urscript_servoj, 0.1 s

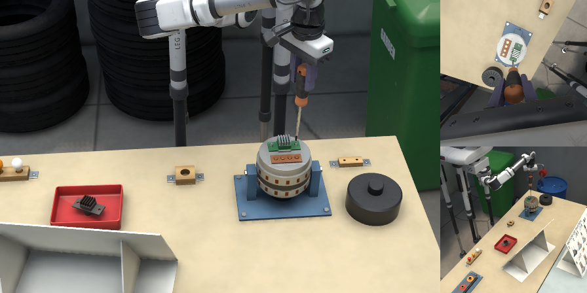R joints 41 110 -63 102 117 -110 -55, 653 109 331, 1 0 -100, -82 -57 -1, 31. Torso joints 656. Base. Camera 1876 -158 1261, -74 5 -67, 8 100 0
servoj([0.7201, 1.9268, -1.1051, 1.7799, 2.0352, -1.9118, -0.9534])
rq_move(183)
set_torso([0.656])
set_base([0.000, 0.000, 0.0000])

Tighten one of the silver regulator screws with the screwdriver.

servoj([0.7253, 1.9160, -1.0952, 1.7833, 2.0343, -1.9190, -1.4804])
rq_move(204)
